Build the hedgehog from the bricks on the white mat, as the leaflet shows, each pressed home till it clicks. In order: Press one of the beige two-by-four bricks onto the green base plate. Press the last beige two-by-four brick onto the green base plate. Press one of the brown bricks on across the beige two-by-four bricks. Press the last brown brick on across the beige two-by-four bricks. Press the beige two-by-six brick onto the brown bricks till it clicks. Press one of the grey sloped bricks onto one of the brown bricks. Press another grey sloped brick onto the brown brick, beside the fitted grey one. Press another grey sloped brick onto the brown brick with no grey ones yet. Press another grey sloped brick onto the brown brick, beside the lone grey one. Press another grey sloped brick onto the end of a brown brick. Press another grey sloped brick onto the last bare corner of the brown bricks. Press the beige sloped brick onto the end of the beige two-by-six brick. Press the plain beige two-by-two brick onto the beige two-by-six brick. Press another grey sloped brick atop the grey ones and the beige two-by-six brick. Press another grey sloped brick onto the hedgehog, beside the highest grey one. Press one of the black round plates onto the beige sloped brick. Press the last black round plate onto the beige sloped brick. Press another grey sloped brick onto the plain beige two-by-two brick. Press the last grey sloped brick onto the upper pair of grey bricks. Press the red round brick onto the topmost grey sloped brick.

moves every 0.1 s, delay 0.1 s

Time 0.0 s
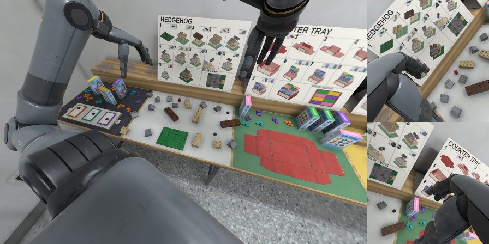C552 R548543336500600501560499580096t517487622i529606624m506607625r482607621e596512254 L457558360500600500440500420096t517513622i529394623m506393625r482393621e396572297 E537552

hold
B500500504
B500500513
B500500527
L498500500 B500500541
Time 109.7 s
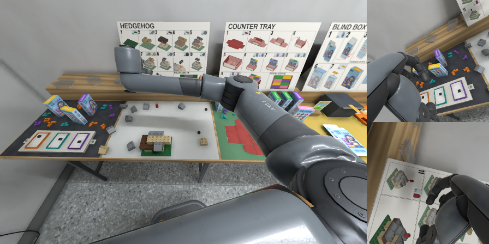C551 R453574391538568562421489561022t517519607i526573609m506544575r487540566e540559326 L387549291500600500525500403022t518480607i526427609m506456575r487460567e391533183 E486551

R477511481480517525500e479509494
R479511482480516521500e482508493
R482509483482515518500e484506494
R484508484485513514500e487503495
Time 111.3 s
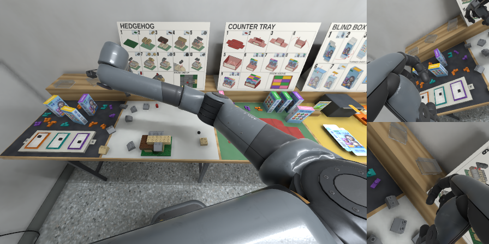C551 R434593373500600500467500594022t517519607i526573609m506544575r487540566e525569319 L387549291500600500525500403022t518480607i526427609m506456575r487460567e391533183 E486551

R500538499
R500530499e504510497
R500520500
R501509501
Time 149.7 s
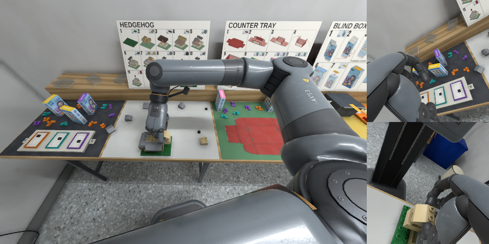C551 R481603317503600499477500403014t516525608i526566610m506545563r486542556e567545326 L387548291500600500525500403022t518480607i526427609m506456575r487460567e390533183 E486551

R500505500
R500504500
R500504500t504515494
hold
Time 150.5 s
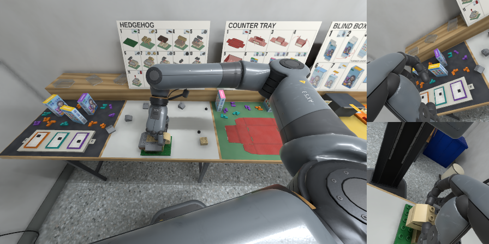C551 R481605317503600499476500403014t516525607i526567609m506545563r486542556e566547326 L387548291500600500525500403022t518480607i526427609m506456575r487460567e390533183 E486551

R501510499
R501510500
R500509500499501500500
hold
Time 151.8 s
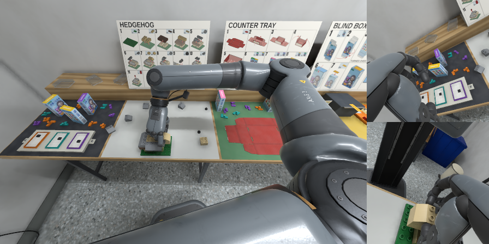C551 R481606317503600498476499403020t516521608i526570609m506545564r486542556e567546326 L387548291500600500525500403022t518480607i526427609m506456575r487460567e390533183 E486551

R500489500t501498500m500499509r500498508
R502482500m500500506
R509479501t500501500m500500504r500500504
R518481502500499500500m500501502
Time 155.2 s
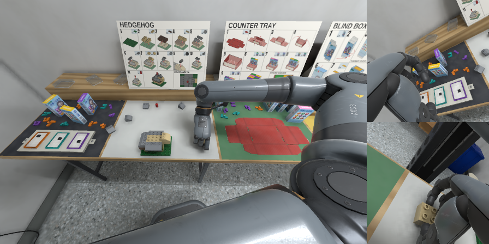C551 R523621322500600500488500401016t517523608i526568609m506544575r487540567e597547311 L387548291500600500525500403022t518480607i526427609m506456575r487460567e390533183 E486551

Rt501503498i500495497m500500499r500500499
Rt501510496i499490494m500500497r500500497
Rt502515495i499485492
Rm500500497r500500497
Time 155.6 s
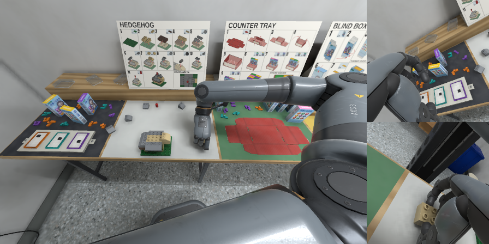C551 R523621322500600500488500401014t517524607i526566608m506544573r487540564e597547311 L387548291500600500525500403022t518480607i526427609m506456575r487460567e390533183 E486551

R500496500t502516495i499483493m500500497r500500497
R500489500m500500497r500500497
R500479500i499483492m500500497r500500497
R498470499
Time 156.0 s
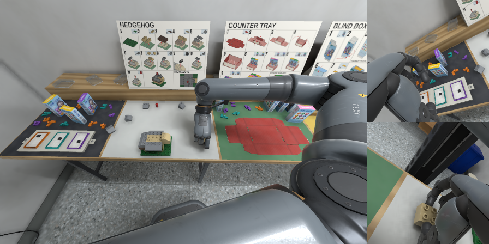C551 R523616322500600500488500401014t516524608i526566610m506544569r487540561e598546311 L387548291500600500525500403022t518480607i526427609m506456575r487460567e390533183 E486551

R492463499t503516494m500500497r500500497
R481458499e491485506
R466461498499501500500e479488515
R450471496499502500500m500500497r500501499e466495523
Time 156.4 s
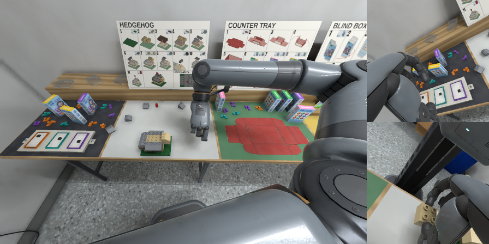C551 R514599321500600501487500401014t516525608i526566610m506544566r487540558e593540314 L387548291500600500525500403022t518480607i526427609m506456575r487460567e390533183 E486551

R440483495500503499500
R436492495500504500500
R438498495500504501500m500501499r500501499e450506521
R445502495500503501500e454503515
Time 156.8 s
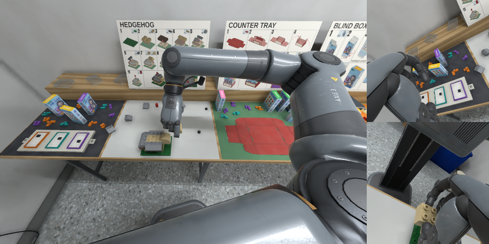C551 R488594319501600500482500402014t516525608i526566610m506544564r487541557e573541324 L387548291500600500525500403022t518480607i526427609m506456575r487460567e391533183 E486551

R457505496500502501500
R470508497
R483508499500501501500
R494505500
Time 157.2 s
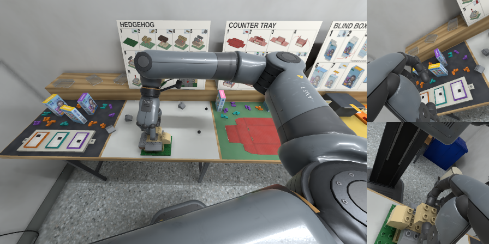C551 R473597317501600500480500402014t516525608i526566610m506545563r487542557e560543327 L387548291500600500525500403022t518480607i526427609m506456575r487460567e391533183 E486551

hold
hold
hold
R501502500500502500500
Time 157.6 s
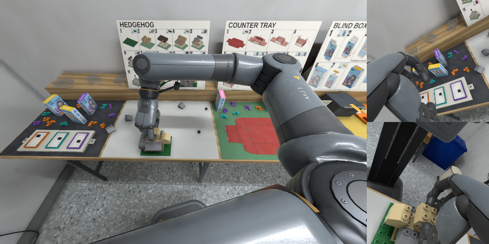C551 R473597317500600500480500402014t516525608i526566610m506545563r487542557e560543327 L387548291500600500525500403022t518480607i526427609m506456575r487460567e390533183 E486551

R502505499499504499500
R502509499499503499500
R501511500
R501510500
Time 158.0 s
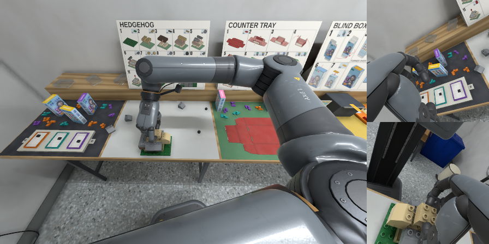C551 R474600317501600499476499403014t516525608i526566610m506545563r487542557e561544327 L387548291500600500525500403022t518480607i526427609m506456575r487460567e390533183 E486551

R502508500
R502506500
R501504500
R500504500
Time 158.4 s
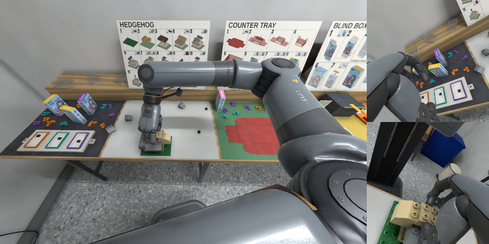C551 R474603317501600499476499403014t516525608i526566610m506545563r487542557e561546327 L387548291500600500525500403022t518480607i526427609m506456575r487460567e390533183 E486551

R500504500
hold
hold
R501504500t504516494i499482490r500501500
R501508500e500500500
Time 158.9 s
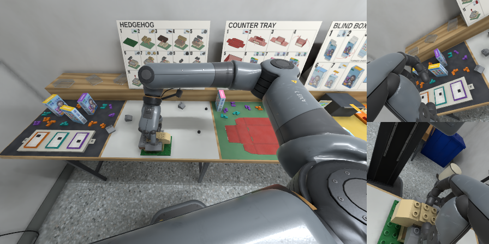C551 R474604317501600499476499403014t516525608i526566610m506545563r487542557e561547327 L387548291500600500525500403022t518480607i526427609m506456575r487460567e390533183 E486551

R501510500
R500510500
R500510500
R501510500
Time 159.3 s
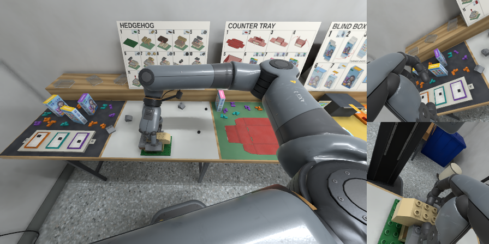C551 R474606318501600499477499403014t516524607i526566609m506545563r486543557e561547327 L387549291500600500525500403022t518480607i526427609m506456575r487460567e390533183 E486551

hold
hold
hold
R501504500t502513496i499486494
R501501500t501504499i500495499
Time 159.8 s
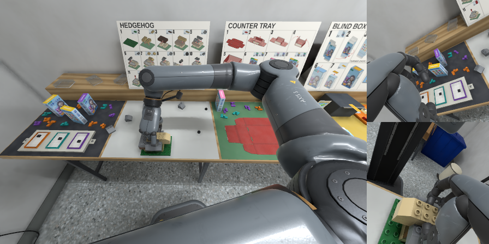C551 R474606317501600499477499403014t516525607i526566609m506545563r486543557e561547327 L387549291500600500525500403022t518480607i526427609m506456575r487460567e390533183 E486551

R500501500t500499500i500501500
R500501500t500498500
Rt500497500i500502500
R500500500t500497500i500502500
Rt500495500i500504500
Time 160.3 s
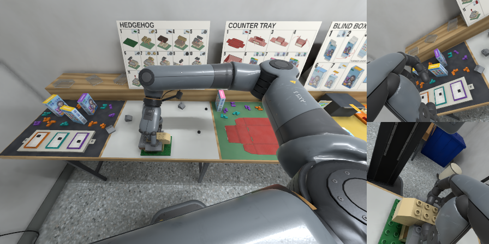C551 R474606317501600499476499403018t516522607i526568609m506545563r486543557e561547327 L387548291500600500525500403022t518480607i526427609m506456575r487460567e390533183 E486551

R501497500t500497500i500504500m500500501
R501489500t501499500m500499505r500499504
R498482501i500502500m500498507r500497506
R490480503500502500500m500499508r500498507
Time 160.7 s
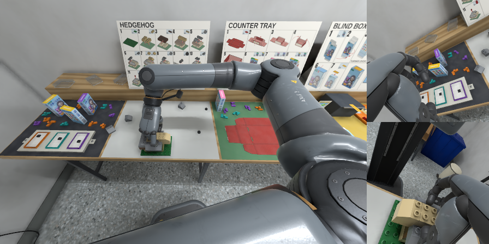C551 R474603317501600499476499403023t516519607i526572609m506544566r487542559e561546327 L387548291500600500525500403022t518480607i526427609m506456575r487460567e390533183 E486551

R479482507500504500500t501500500m500500506r500499505e482491502
R466487511500509500500t501500500m500501504r500500504e474494502
R455493514500515500500e465497502
R448497517500519500500e461498500
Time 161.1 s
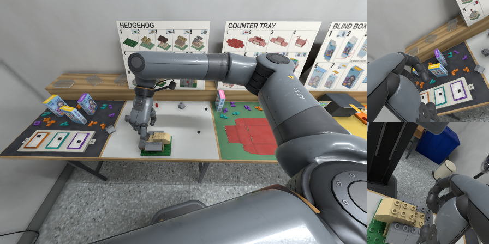C551 R463596321501600499466499406023t517519607i526573609m506544574r487540565e550543327 L387549291500600500525500403022t518480607i526427609m506456575r487460567e390533183 E486551

R444500519501521500500m500500501r500500501e460500497
R442503519501523501500e458499495
R442506519501524501500
R442508519501524501500
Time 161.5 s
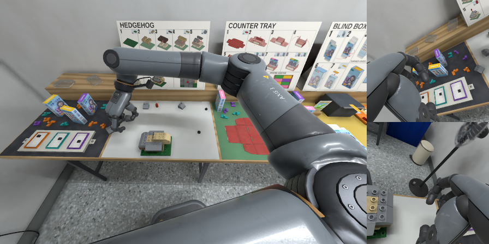C551 R442596328501600498442500419023t517519607i526573609m506544575r487540567e536543326 L387549291500600500525500403022t518480607i526427609m506456575r487460567e390533183 E486551

R445513518501523501500
R453520515502520501500
R464525512502515501500
R478525508501509501500
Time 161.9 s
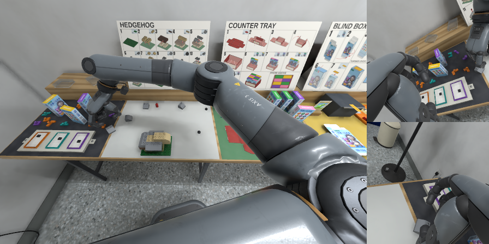C551 R417603336501600499417500444023t517519607i526573609m506544575r487540567e514548317 L387549291500600500525500403022t518480607i526427609m506456575r487460567e391533183 E486551

R490521504e487507491
R497512502e496503497 Le500500500
hold
hold
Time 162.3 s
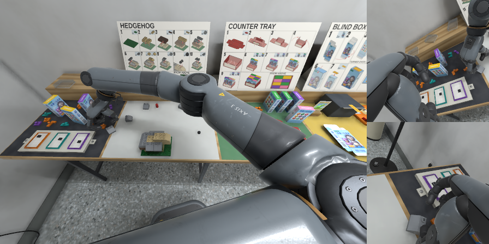C551 R412611337501600499414500449023t517519607i526573609m506544575r487540567e510550314 L387549291500600500525500403022t518480607i526427609m506456575r487460567e391533183 E486551

R500500500
hold
hold
R497504504
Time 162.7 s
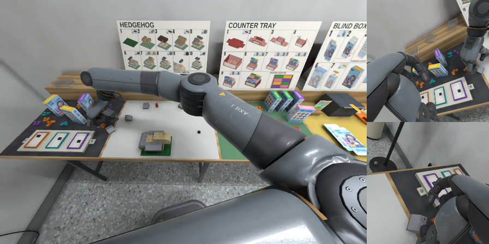C551 R412610337500600499414500449023t517519607i526573609m506544575r487540567e510550315 L387548291500600500525500403022t518480607i526427609m506456575r487460567e391533183 E486551

R494509508501500500500
R495513506
R497515502
R499513501
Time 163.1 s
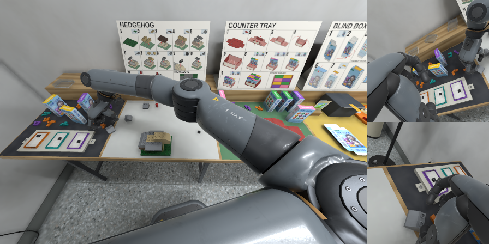C551 R411614339500600500414500449023t517519607i526573609m506544575r487540567e505553311 L387548291500600500525500403022t518480607i526427609m506456575r487460567e391533183 E486551

R500511501
R501509500
R500508499
R500504500
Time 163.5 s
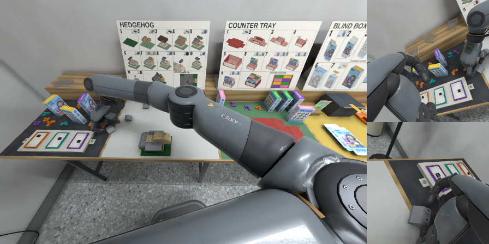C551 R411619340500600500414500449023t517519607i526573609m506544575r487540567e503556308 L387548291500600500525500403022t518480607i526427609m506456575r487460567e391533183 E486551

hold
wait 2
Rt500503500i500497500
Rt500505500i500495500
Ri500495500
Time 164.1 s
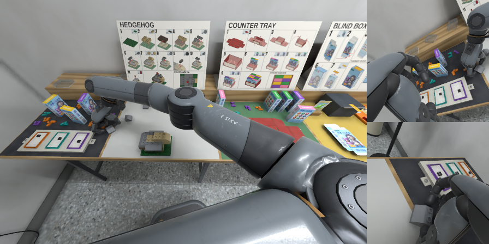C551 R410620339500600500414500449021t517520607i526572609m506544575r487540567e503556308 L387548291500600500525500403022t518480607i526427609m506456575r487460567e391533183 E486551

Rt500503500i500495500
Rt500502500i500495500
Rt500497500i500499500
Rt500502499i500496498m500500499r500500499
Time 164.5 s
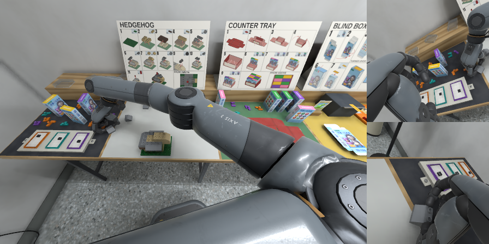C551 R410620339500600500414500449015t517524608i526567610m506544575r487540567e503556308 L387548291500600500525500403022t518480607i526427609m506456575r487460567e391533183 E486551

Rt501507498i500493496m500500497r500500497
R500499500t501510497i499491495
R500493500m500500497r500500497
R500484500t501511497i499489496m500500497r500500497
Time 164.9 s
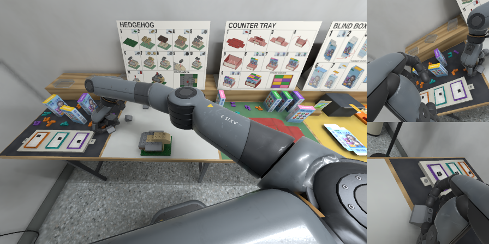C551 R410620339500600500414500449014t517524607i526566608m506544572r487540564e503555308 L387548291500600500525500403022t518480607i526427609m506456575r487460567e390533183 E486551

R502475500m500500497r500500497
R505468499m500500497r500500497e515481514
R511463495500502500500t502511496m500500497r500500497e528475522
R519460491501505499500e540470526
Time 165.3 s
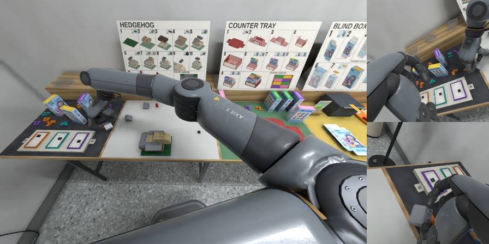C551 R412608339500600501414501449014t517524608i526566609m506544569r487540560e511548315 L387549291500600500525500403022t518480607i526427609m506456575r487460567e391533183 E486551

R530468487502509497500m500500497r500501497e548468525
R536478484502512496500e550465518
R541485481502515495500e548461510
R547490477502519493500m500501498r500501499e547456502
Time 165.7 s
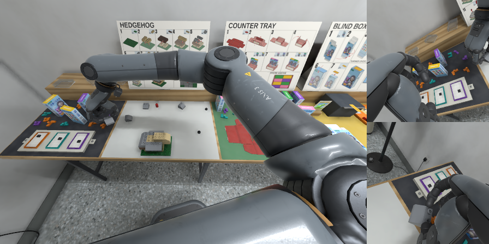C551 R425595334505600504407506463014t517524608i526566609m506544565r487541557e532531323 L387549291500600500525500403022t518480607i526427609m506456575r487460567e390533183 E486551

R552494474503522491500e544452494
R555498473502523490500e539453487
R554501475501523491500e533459483
R548503478501521491500
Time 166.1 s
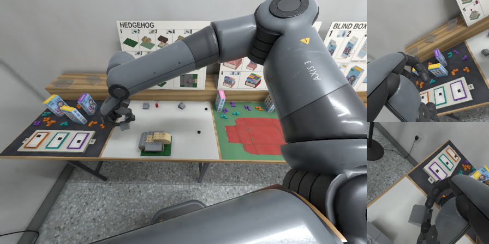C551 R448593324518598505402518496014t517524608i526566609m506545564r486542557e550511319 L387548291501600500525500403022t518480607i526427609m506456575r487460567e390533183 E486551

R540505482500518492500
R528507487500512494500
R517508492500507496500
R508505496
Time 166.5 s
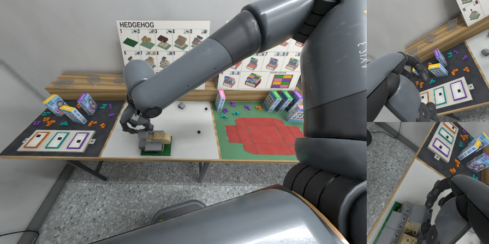C551 R463594317526596501405526518014t517524608i526566609m506545564r486542557e556506315 L387548291500600500525500403022t518480607i526427609m506456575r487460567e390533183 E486551

hold
R500500500
hold
R500500500500499498500
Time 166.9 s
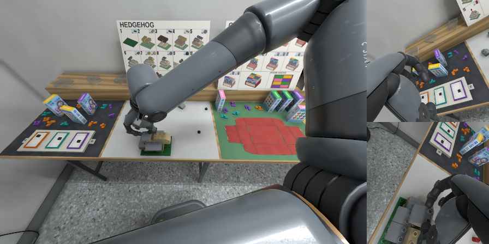C551 R465596316528596500406527520014t517524608i526566609m506545564r486542557e557505315 L387548291500600500525500403022t518480607i526427609m506456575r487460567e390533183 E486551

R499500499502497495500
R497500499504496493500
R498502499
R500504500
